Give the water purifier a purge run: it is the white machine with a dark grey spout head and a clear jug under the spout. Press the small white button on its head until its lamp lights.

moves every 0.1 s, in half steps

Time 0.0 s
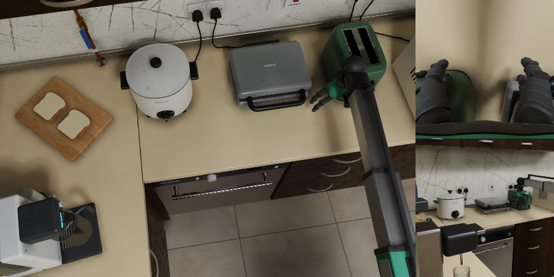C566 R617813425500600500401500485126t518426647i518574647m482574647r482426647e619751400

hold
R500494500
R500482500e500482500
R500464500e500468500
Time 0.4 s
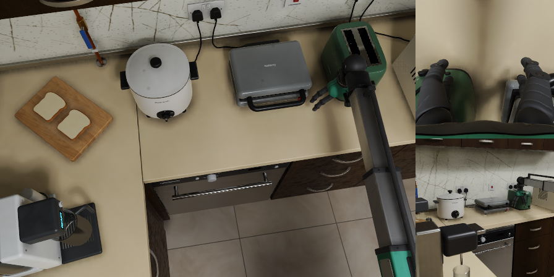C566 R617810425500600500401500485126t518426647i518574647m482574647r482426647e619749400

R500450500e500458500
R500444500e500456500
R500444500e500456500
R500446500e500458500
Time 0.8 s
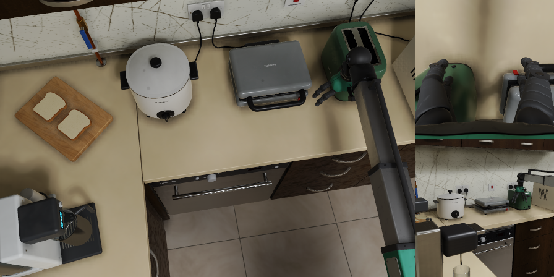C566 R617800425500600500401500485126t518426647i518574647m482574647r482426647e619739400

R500458500e500458500
R500476500e500476500
hold
hold
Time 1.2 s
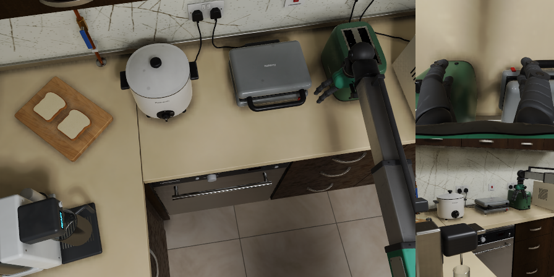C566 R617795425500600500401500485126t518426647i518574647m482574647r482426647e619734400

hold
hold
R478500498508498502500
R454498494518494504500
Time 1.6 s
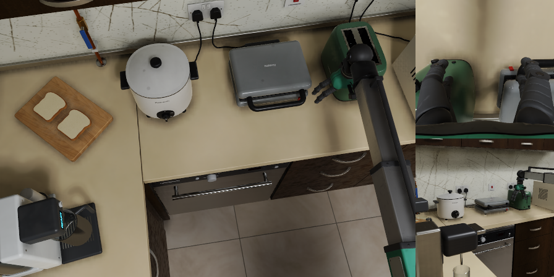C566 R614795425499600504401500483126t518426647i518574647m482574647r482426647e617734399

R434494490526490504500
R422490488532488506500
R416486486534488508500
R414482484534488508500
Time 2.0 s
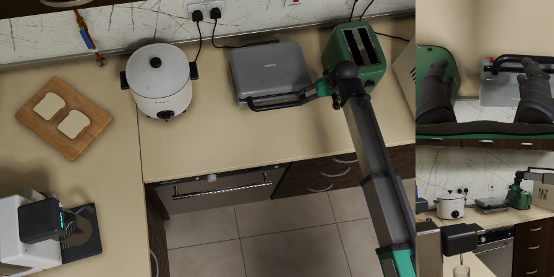C566 R597793423493596527403500475126t518426647i518574647m482574647r482426647e606734384

R412478483532486510500
R410474483532484512500
R410470481532484512500
R408468477530482512500
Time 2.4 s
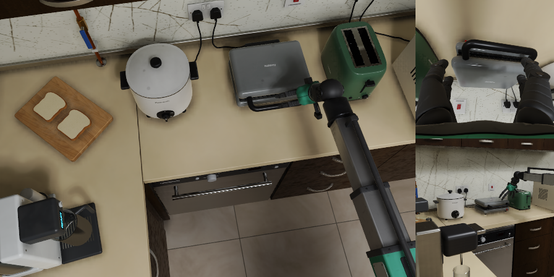C566 R576787419481586548407500463126t518426647i518574647m482574647r482426647e594734367

R408466475528482512500
R408464475526482514500
R410464473524482514500
R410464473524480514500
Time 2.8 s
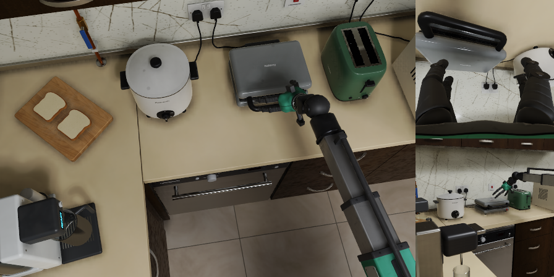C566 R555779414466573560413500451126t518426647i518574647m482574647r482426647e584734354

R410464471522480514500
R410466469518480514500
R410468467516480512500
R410468465516480512500
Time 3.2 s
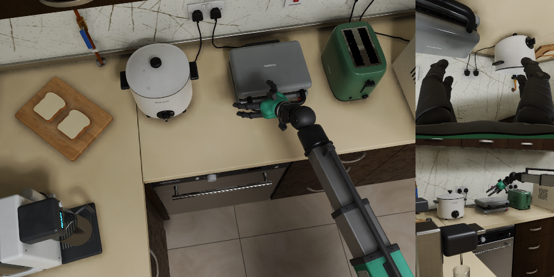C566 R534771407451560563422500438126t518426647i518574647m482574647r482426647e575734346

R410472463512478512500
R410476461510478510500
R408484459508478506500
R408490457504478504500
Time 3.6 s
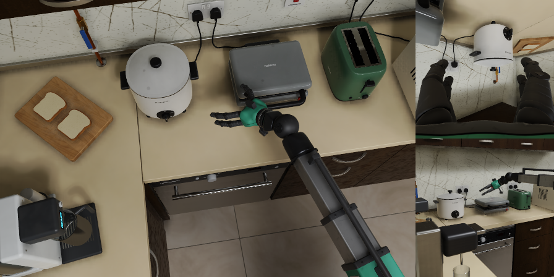C566 R514766397437553557433501426126t518426647i518574647m482574647r482426647e564734340

R410492457502478504500
R412494455502476504500
R412496451500476502500
R412496449500478502500
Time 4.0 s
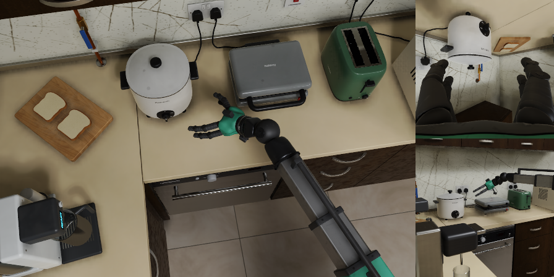C566 R493765387427551546446500416126t518426647i518574647m482574647r482426647e552734337

R412494447500478502500
R414494446502478502500
R416496446502478504500
R414498442500478504500
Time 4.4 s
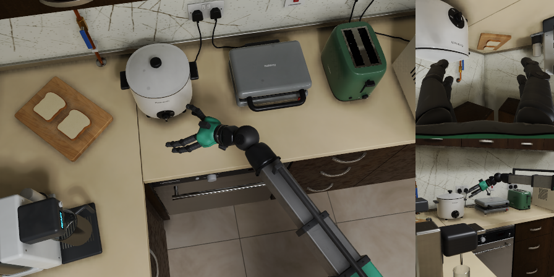C566 R474764374420549534461500408126t518426647i518574647m482574647r482426647e539734333

R416496442500480502500
R420494442500480502500
R420494438500480502500
R420498436500480502500
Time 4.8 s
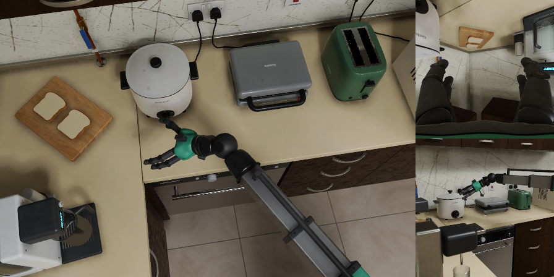C566 R455763360415548522475500403126t518426647i518574647m482574647r482426647e525734328

R420496434500480502500
R422496434500480502500
R424496432500482502500
R426498432500484502500
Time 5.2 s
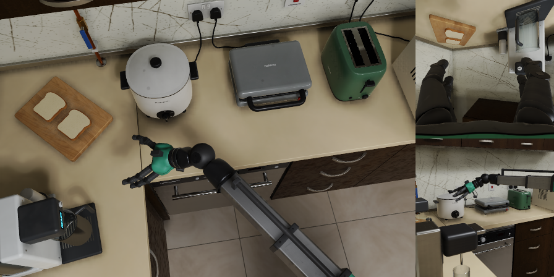C566 R438763345412547509489500401126t518426647i518574647m482574647r482426647e511734322

R426498430500484502500
R426498428500484502500
R428498428500484502500
R432498428500484502500
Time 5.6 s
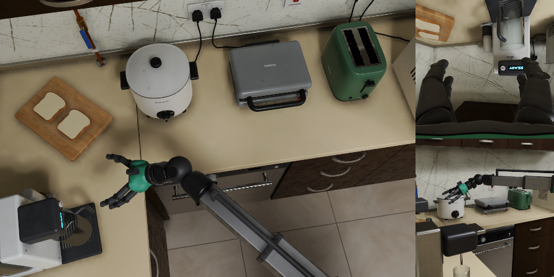C566 R421762328411546499501500400126t518426647i518574647m482574647r482426647e497734314

R440500432500486500500
R448500440500490500500
R460498454500492502500
R472498468
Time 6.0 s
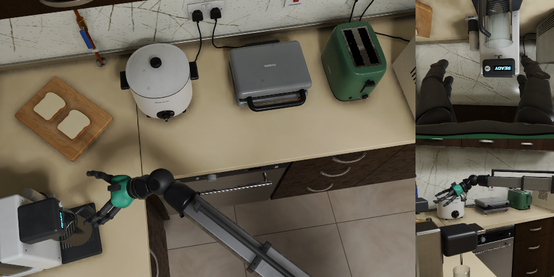C566 R411762316412546492509500400126t518426647i518574647m482574647r482426647e486734306

R486500484500498500500
R496500494
hold
R500500500
Rt500501500
Rt500517507i500492504m500492504r500508504
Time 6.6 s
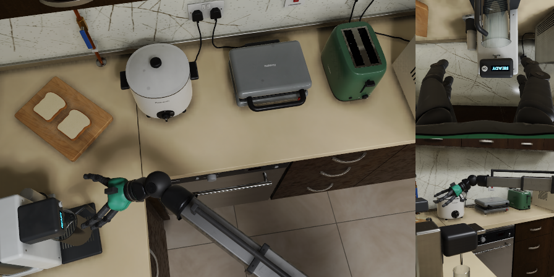C566 R410762315412546492509500400126t518426647i518574647m482574647r482426647e484734305

Rt500550510i500474509m500474509r500526509
Rt500579501i500451510m500451510r500549510
Rt500592478i500451506m500451506r500549506
Ri500458500m500458500r500542500
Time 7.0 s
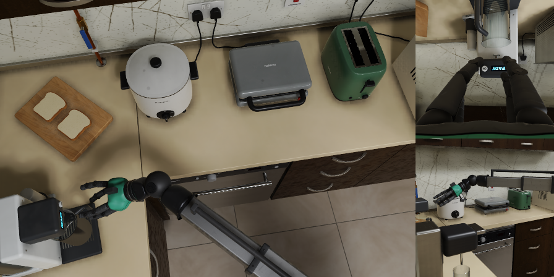C566 R410762315412546492509500400011t518507651i518533657m482533657r482467657e484734305

Rt500532482i500476498m500476498r500524498
Ri500487499m500492499r500508499
Rt498510492i500480496m500497497r500503497
Rt493500497i500475485m500495486r500505486
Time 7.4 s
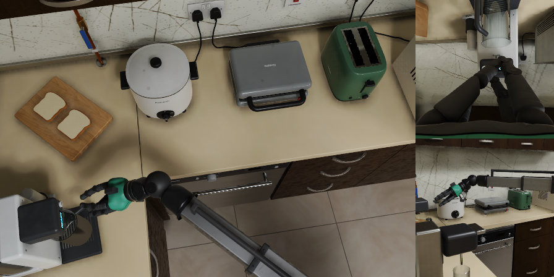C566 R410762315412546492509500400000t518523644i518532658m482511655r482489655e484734305

Rt487485502i500476466m500496467r500504467
Rt484476503i500481457m500500459r500500459
Rt489480502i500488461m500502466r500498466
Rt496492500m500505483r500495483
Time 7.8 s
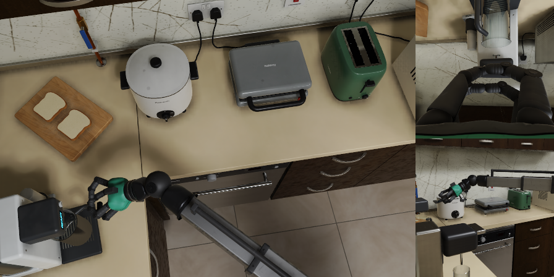C566 R410762315412546492509500400000t502501646i518509617m482508615r482492615e484734305

Rt498497499m500503494r500497494
Rt499499500i500502498m500503498r500497498
R496500500i500500499
R472502502t500501500i500500499
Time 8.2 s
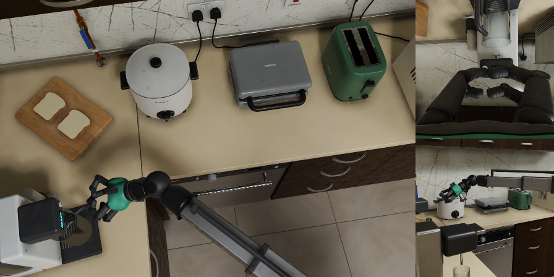C566 R409762315412546492509500400000t500499646i518512610m482511609r482489608e484734305

R448504504500500498500
R438506502i500499499
R442504500500500498500t500500501
R452502496
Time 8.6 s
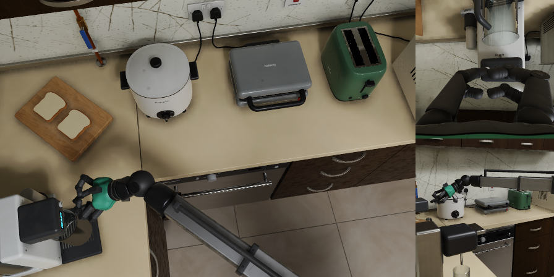C566 R397763315412548492509500400000t500500646i518512609m482512608r482489608e472734306

R462502494
R474500494
R482500496
R486500496
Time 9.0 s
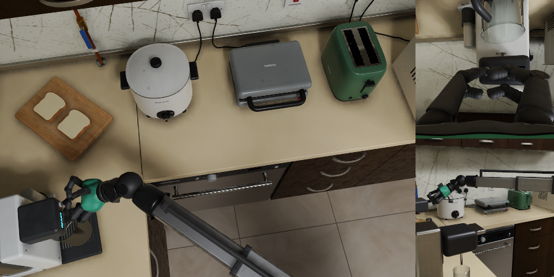C566 R391763314413548492509500400000t500500647i518511609m482512608r482489608e465734305

R488500496
hold
hold
R510500502
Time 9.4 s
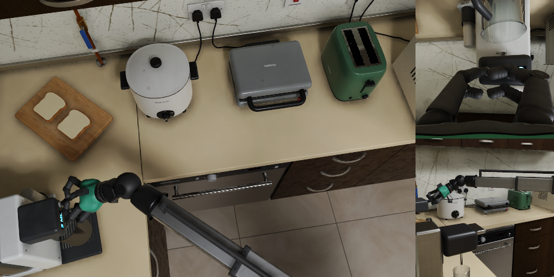C566 R390763314413548492509500400000t501500647i518511609m482512608r482489608e464734305

R532500506
R558500514
R576500522
R580500522
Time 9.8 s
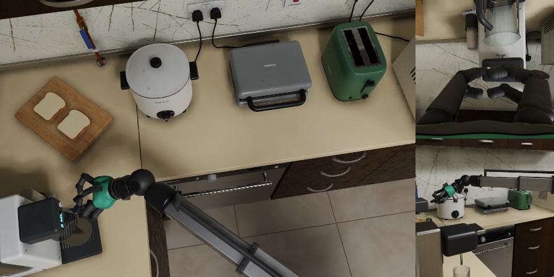C566 R401763317412548492509500400000t500500647i518511609m482512608r482489608e475734307

R574500520
R556500516
R538502512
R518502506
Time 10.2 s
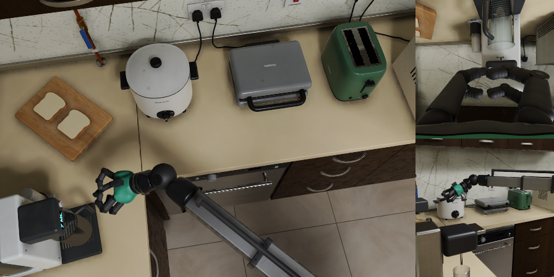C566 R414763321412548492509500400000t500500647i518511609m482512608r482489608e488734310

hold
hold
hold
Rt501496502i500501504m500500504r500500504
Rt505479506i500509521m500509521r500491521
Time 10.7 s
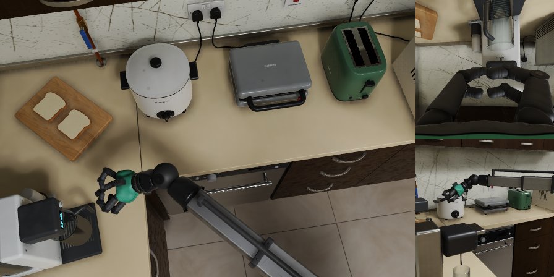C566 R415763321413548492509500400000t501497648i518512611m482512611r482488611e488734310

Rt510455507i500533537m500533537r500467537
Rt514439500i500549533m500549533r500450533
Rt511451494i500551515m500551515r500449515
Rt506470492m500532502r500468502
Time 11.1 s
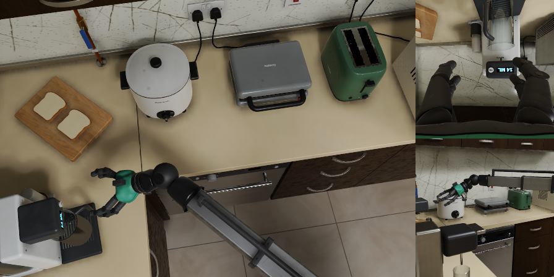C566 R415763321413548492509500400115t515434650i518565648m482565648r482435648e488734310

Rt504488495i500515498m500515498r500485498
Rm500505499
hold
hold
hold
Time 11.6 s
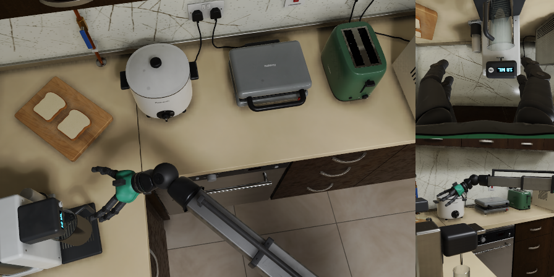C566 R415763321413548492509500400126t518426646i518574647m482574647r482427647e488734310

hold
hold
hold
hold
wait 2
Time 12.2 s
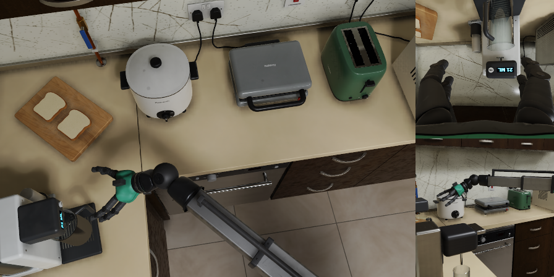C566 R415763321413548492509500400126t518426646i518574647m482574647r482427647e488734310

hold
hold
hold
hold
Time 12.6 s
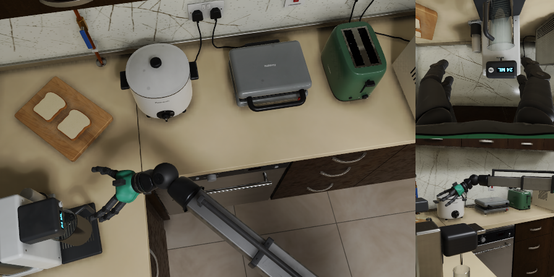C566 R415763321413548492509500400126t518426646i518574647m482574647r482427647e488734310

done
